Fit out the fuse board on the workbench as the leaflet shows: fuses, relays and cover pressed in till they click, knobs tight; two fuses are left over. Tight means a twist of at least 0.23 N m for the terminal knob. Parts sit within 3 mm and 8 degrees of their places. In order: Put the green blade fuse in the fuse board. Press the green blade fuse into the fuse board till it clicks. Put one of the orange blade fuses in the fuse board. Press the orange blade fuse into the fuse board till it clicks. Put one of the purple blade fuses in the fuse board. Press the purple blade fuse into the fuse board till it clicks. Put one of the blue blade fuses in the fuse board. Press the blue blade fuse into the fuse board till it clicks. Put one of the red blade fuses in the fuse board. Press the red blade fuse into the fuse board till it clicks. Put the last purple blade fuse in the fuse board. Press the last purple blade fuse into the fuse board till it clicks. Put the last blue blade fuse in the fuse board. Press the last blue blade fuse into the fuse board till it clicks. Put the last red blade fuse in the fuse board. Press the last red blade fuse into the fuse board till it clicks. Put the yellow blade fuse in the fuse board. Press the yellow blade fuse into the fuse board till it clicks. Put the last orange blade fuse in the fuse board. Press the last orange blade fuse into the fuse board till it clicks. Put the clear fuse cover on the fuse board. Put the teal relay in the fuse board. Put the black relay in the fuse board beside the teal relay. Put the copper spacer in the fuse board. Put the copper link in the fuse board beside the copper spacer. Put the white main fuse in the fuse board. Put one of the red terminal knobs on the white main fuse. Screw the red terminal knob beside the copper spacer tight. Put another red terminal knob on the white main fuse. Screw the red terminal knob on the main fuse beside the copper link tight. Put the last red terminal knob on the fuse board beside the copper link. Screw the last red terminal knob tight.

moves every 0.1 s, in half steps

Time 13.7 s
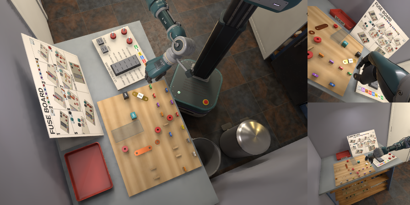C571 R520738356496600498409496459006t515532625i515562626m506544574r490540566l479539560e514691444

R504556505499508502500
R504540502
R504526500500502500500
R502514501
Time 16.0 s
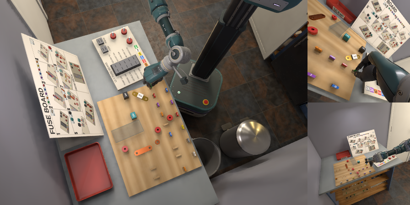C571 R519749356495600498407495463000t515539625i516555626m506544573r490540565l479539559e518695445

R502442505500498500500m500500497r500500497l501500497
R491434522t501511497i502490497m500500497r500500497
R474438549500496500500t501510497m500500497r500500497l501501498e455428546
R458456575m500500497r500500497l500500498e447396569
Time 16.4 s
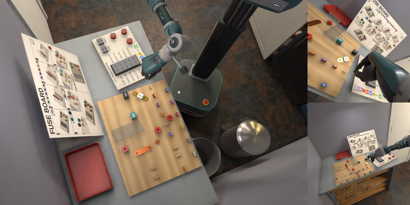C571 R515737363495600497408494461000t515540624i517555626m506544569r490540561l479540556e512687449

R449480588500496500500e448370577
R449496588m500500497r500501497l500500498e452352561
R453504579e454340528
R465512561500498500500t502509497m500500497r500501498l500501498e462360496
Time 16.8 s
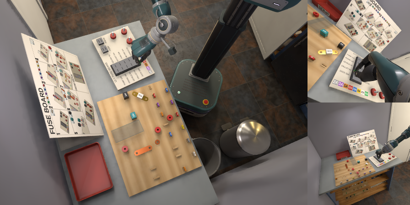C571 R504736380495600497409495459000t515540624i517555626m506544566r490541558l479540553e502658462

R478524542
R489530526502498501500m500501498r500501498l500501498
R496528512
R501520503
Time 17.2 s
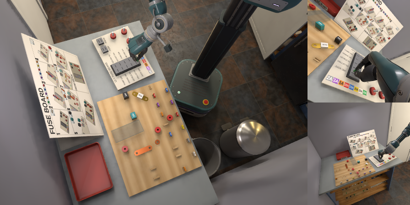C571 R501742385495600498409495458000t515540624i517555626m506545563r490542556l478541551e500649461

R502510501m500500499r499502499l500501499
hold
hold
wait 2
R499510502
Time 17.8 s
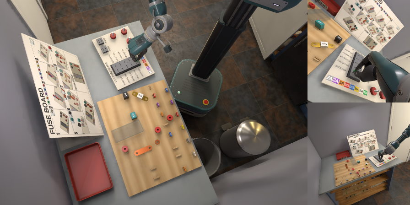C571 R501743385495600498409495458000t515540624i517555626m506545563r490543555l478542551e501652462

R496520503
R497518501
hold
hold
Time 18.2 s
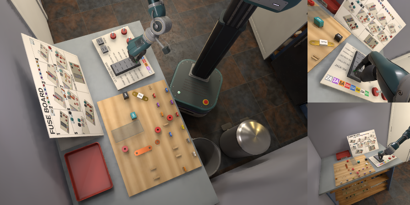C571 R500746385495600498409495458000t515540624i517555626m506545563r490543555l478542551e502655463

hold
hold
hold
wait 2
R501498498
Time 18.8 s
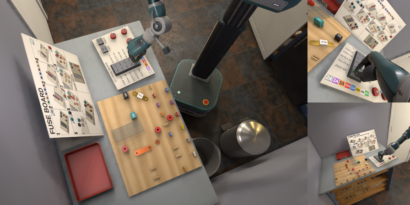C571 R500746385495600498409495458000t515540624i517555626m506545563r490543555l478542551e502655463

hold
hold
Rt503509497
hold
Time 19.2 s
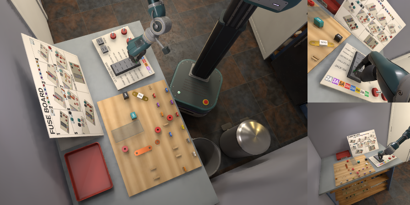C571 R500745385495600498409495458000t515540624i517555626m506545563r490543555l478542551e502655463

R502500501
R502502501
R502504501
R502506501
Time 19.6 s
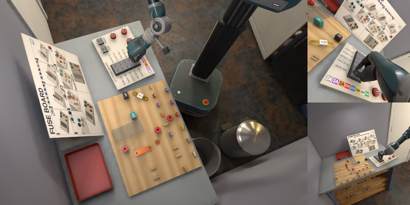C571 R500746385495600498409495458000t516540624i517555626m506545563r490543555l478542551e502656463

R502506501
R502506501
R502506501
hold
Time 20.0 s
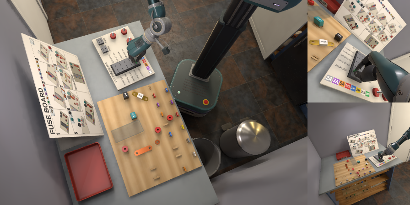C571 R500747385495600498409494458000t516540624i517555626m506545563r490543555l478542551e503657464

hold
hold
R502506501t502514495i502484493m500500501r500500501l501499501
R504508502t503519492i503478490
